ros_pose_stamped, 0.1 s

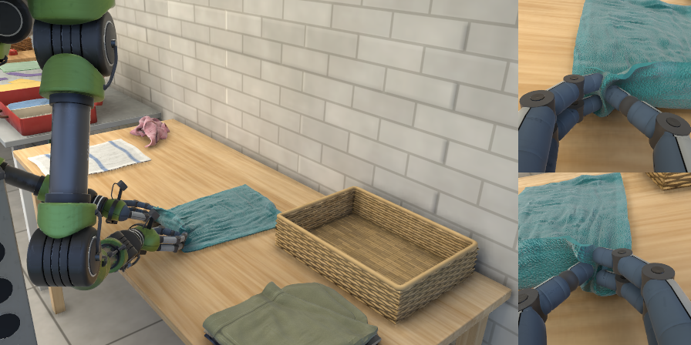R 352 -73 37, 94 -1 -34, -3 -100 -4, 0, tips 0 -18 143, 12 -2 145, -12 -2 143. L 350 107 38, 93 -3 -38, -3 -100 1, 0, tips 0 9 145, 12 -8 146, -12 -9 147. Base. Camera -234 -1152 777, 57 72 -41, 79 -61 2
right_pose: {position: {x: 0.3524, y: -0.0727, z: 0.0369}, orientation: {x: -0.819, y: 0.023, z: -0.573, w: 0.009}}
right_gripper: {position: 0.0000}
right_thumb: {thumb_x: 0.0000, thumb_y: -0.0180, thumb_z: 0.1430}
right_index: {index_x: 0.0115, index_y: -0.0021, index_z: 0.1451}
right_middle: {middle_x: -0.0115, middle_y: -0.0019, middle_z: 0.1433}
left_pose: {position: {x: 0.3503, y: 0.1068, z: 0.0380}, orientation: {x: 0.830, y: -0.008, z: 0.557, w: 0.012}}
left_gripper: {position: 0.0000}
left_thumb: {thumb_x: 0.0000, thumb_y: 0.0085, thumb_z: 0.1447}
left_index: {index_x: 0.0115, index_y: -0.0085, index_z: 0.1463}
left_middle: {middle_x: -0.0115, middle_y: -0.0085, middle_z: 0.1466}
base: {forward: 0.0000, left: 0.0000, turn_left: 0.000}

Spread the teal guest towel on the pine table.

right_pose: {position: {x: 0.3545, y: -0.0731, z: 0.0361}, orientation: {x: -0.819, y: 0.023, z: -0.573, w: 0.009}}
right_thumb: {thumb_x: 0.0000, thumb_y: 0.0033, thumb_z: 0.1331}
right_index: {index_x: 0.0115, index_y: -0.0191, index_z: 0.1348}
right_middle: {middle_x: -0.0115, middle_y: -0.0161, middle_z: 0.1353}
left_pose: {position: {x: 0.3524, y: 0.1074, z: 0.0374}, orientation: {x: 0.831, y: -0.008, z: 0.557, w: 0.011}}
left_thumb: {thumb_x: 0.0000, thumb_y: -0.0178, thumb_z: 0.1285}
left_index: {index_x: 0.0115, index_y: 0.0122, index_z: 0.1357}
left_middle: {middle_x: -0.0115, middle_y: 0.0134, middle_z: 0.1351}
base: {forward: -0.0241, left: 0.0000, turn_left: 0.000}
